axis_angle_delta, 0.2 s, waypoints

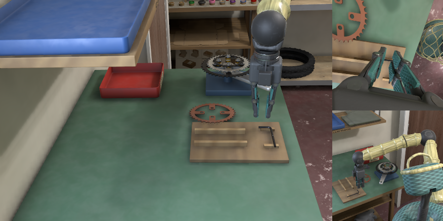R 662 -132 73, 0 -1 -100, -93 38 -1, 19. Camera 1052 818 667, -11 -86 -51, -99 16 -6

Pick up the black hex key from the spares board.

position: -0.4 4.6 -1.3; rotation: 0.12 0.05 0.99 5.5
